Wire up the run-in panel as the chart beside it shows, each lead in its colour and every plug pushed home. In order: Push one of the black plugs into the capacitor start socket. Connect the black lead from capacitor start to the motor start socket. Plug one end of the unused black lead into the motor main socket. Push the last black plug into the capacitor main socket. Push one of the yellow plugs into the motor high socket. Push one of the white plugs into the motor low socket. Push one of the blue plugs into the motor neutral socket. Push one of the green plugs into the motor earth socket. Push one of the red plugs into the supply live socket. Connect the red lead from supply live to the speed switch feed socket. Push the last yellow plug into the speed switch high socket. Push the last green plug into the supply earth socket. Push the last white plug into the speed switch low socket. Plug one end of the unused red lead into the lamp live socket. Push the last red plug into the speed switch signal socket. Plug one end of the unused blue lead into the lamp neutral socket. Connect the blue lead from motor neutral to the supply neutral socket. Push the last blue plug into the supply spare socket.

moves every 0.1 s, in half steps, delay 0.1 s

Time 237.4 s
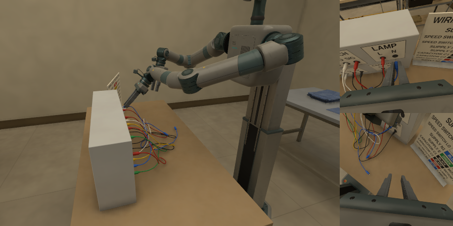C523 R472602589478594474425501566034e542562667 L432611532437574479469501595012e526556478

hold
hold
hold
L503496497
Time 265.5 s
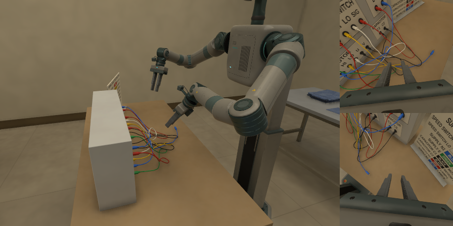C523 R472602589478594474425501566034e542562667 L500622495450580532555500584034e563563392

L529538627500552497500
L529538627500552500500
L529538627500552500500e434500576
L529538627500552500500e431494585
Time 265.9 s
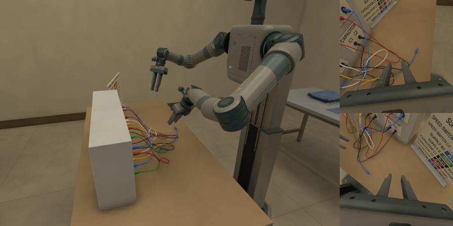C523 R472602589478594474425501566034e542562667 L504629516462581545577500564034e554565403

L531538625500552500500e430488592
L531538625500552500500
L529540624500550500500
L525544617500546500500
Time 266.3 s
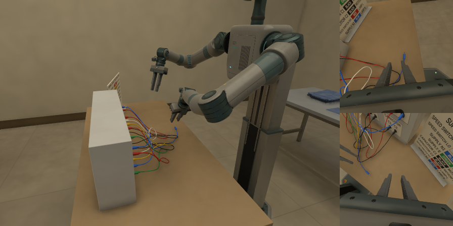C523 R472602589478594474425501566034e542562667 L508636537477581554592500539034e543564417

L519550595500532500500
L510548568500520500500
L505534537
hold
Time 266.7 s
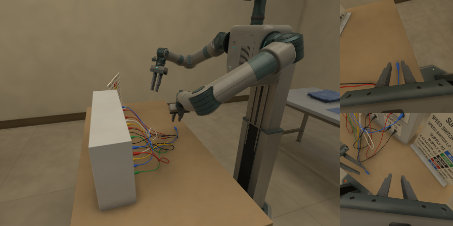C523 R472603589478594474425501566034e542562667 L511644552487581557598500522034e535564433

hold
L503500500
hold
hold
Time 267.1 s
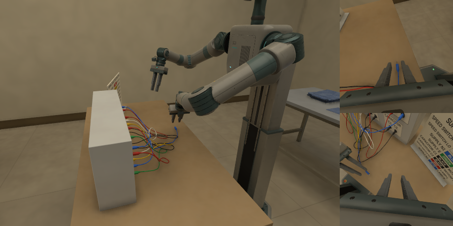C523 R472602589478594474425501566034e542562667 L511645553488581557598500521034e535565435

hold
L503518500500500500496
L503538500500498500500
L503558503
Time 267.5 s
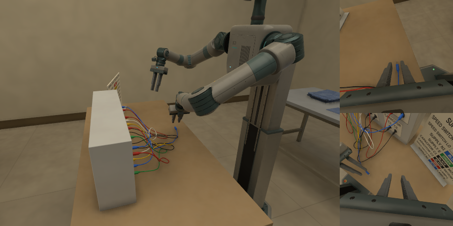C523 R472602589478594473425501566034e542562667 L511647554488581557598500521030e535566436

L503562503
L503556503
L503544500
L503526500
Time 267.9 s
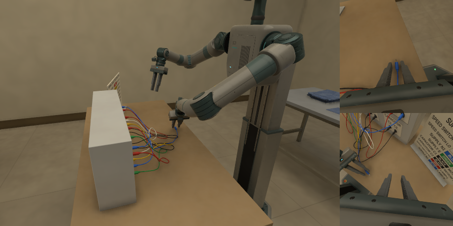C523 R472602589478594474425501566034e542562667 L511656554488581557598500522030e538572438

hold
hold
L501500499500500500470
hold
